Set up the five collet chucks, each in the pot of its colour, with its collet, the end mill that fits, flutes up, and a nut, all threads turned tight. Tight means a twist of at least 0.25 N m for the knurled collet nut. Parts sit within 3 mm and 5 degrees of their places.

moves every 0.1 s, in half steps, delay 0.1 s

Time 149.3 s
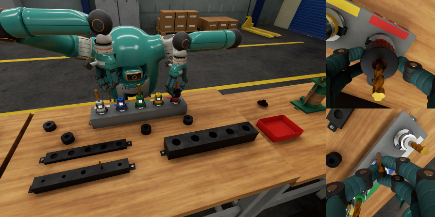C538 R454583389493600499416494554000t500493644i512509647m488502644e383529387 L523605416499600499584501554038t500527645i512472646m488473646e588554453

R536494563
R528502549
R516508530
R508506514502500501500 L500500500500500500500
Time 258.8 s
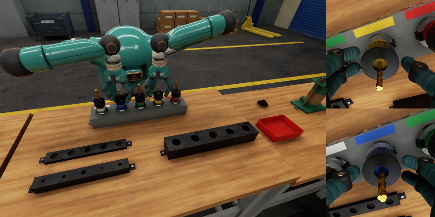C538 R458604397501600501600499498054t500464645i512535647m488535646e386555376 L501605410499600501599501488053t500536646i512465647m488465646e569532437

Rt500504500i500495500m500495500 Lt500495500i500505500
Rt500504500i500495500m500495500 Lt500494500i500505500m500505500
Rt500504500i500495500m500495500 Lt500494500i500505500m500505500
R500500500500508500500t500504500i500499500m500495500 L500500500500508500500t500499500i500501500m500505500
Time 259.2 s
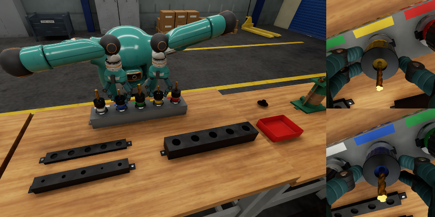C538 R458604397501600501600499496045t500469645i512530647m488530647e386555376 L501605410499600501599501487043t500531646i512470647m488470646e569532437

R500500500500542500500t500499501m500499500 L500500500500540500500t500494498i500505499m500504499
R499500502500578500500t500510498i500491498m500492498 L500500500500576500500t500482494i500514496m500512497
R499502502500594500500t500522493i500482495m500484495e496482505 L500500500499594502500t500471489i500522493m500520494
R499502502500602500500t500530487i500476492m500478492 L500500500499600502500t500470487i500523492m500522492
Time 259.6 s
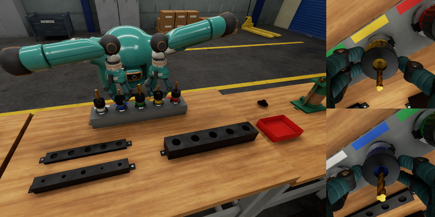C538 R458604397501600501594500466041t500470646i512529647m488527647e386554376 L501605410499600501591501458039t500528645i512472647m488472646e570534437

R499500502500602500500t500529488i500478493m500479493 L498500499500602500500t500470487i500524492m500523492e503514493
R501500503502604501500t500530488i500477493m500478493 L498500499500602500500
R502500501500602500500e500476504 L500500500500600500500t500471488
R502500501500602500500t500529488 L500500500499602502500
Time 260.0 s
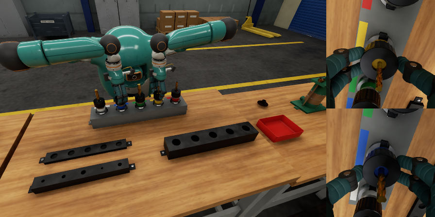C538 R458604398500600501543500410037t500472645i512527646m488526646e386550377 L501605409499600501536501407037t500527645i512472646m488473646e571538435

R502500501500604500500 L500500500499602502500e502516494
R504500501502602501500 L500500500500600500500
R504500501500602500500e498480506 L500500500500600500500
R504500500500604500500 L500500500499602502500
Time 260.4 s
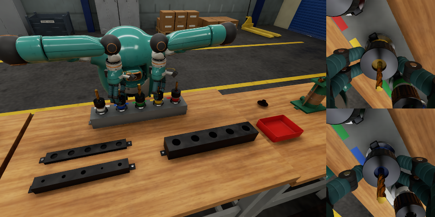C538 R458604398500600500468501405037t500472645i512527646m488526646e385546379 L500605410499600501461501408037t500527645i512472646m488473646e571542433

R504502500500602500500e499480508 L502500501499600502500e504512495
R503502497501602498500 L502502501500600500500
R503502497501604498500 L500502500500602500500
R503502497502602501500e502482507 L501502498499602502500
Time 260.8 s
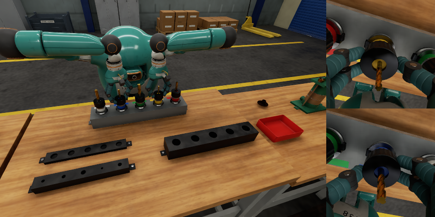C538 R458604398501600500411501455037t500472645i512527646m488526646e385541380 L500605410499600501408499461037t500527645i512472646m488473646e572546432

R503502497502602501500 L503502499499602502500
R501502496500604500500 L503502499499602502500e503512497
R501502496500604500500e498478510 L501502498500602500500
R501502496500602500500 L503502499500600500500
